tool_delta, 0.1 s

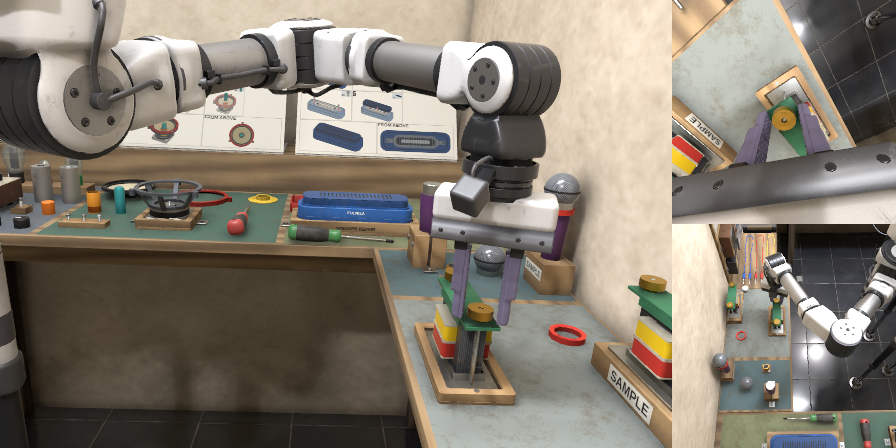R 159 230 499, 0 100 0, -95 0 32, 33. Base. Camera 329, 1 29 96, 100 -5 0

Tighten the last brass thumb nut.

R500500500500500440500 B500500500
